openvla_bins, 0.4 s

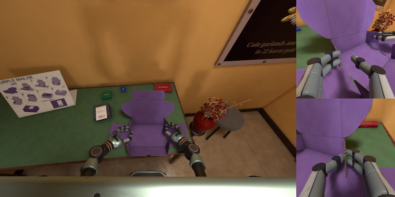R 142 193 808, -43 -45 78, 90 -29 33, 0, tips 0 -8 144, 12 6 146, -12 5 145. L -127 217 754, 59 -32 74, 79 45 -43, 25, tips 0 22 145, 12 -20 147, -12 -20 146. Base. Head 0 53. Camera 817, 0 -60 -80

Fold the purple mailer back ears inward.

128 128 128 128 128 128 0 128 128 128 128 127 127 128 128 128 139 123 104 140 197 199 80 128 133 128 128 124 128 128 123 128 128 128 128 128 128
